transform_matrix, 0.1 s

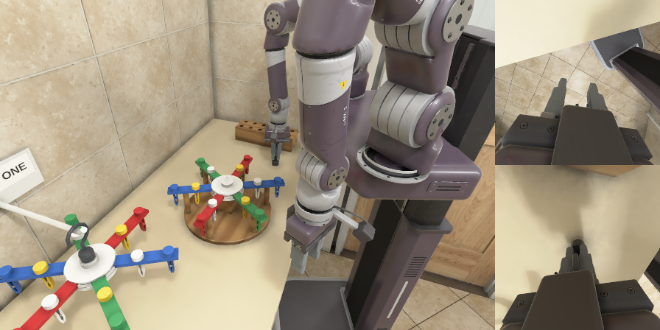R 228 -329 840, -1 0 -100, -100 5 1, 11. L 221 281 986, -1 0 -100, -71 -70 1, 38. Base. Camera 337 657 1465, 0 -83 -56, -100 -1 1
right matrix: -0.051 -0.999 -0.006 0.228 -0.999 0.051 0.001 -0.329 -0.001 0.006 -1.000 0.840; gripper: 0.011
left matrix: 0.702 -0.712 -0.008 0.221 -0.712 -0.702 -0.005 0.281 -0.002 0.009 -1.000 0.986; gripper: 0.038
base: 0.000 0.000 0.000

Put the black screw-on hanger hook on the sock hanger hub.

right gripper: 0.000
left matrix: 0.702 -0.712 -0.007 0.221 -0.712 -0.702 -0.005 0.281 -0.002 0.008 -1.000 0.986
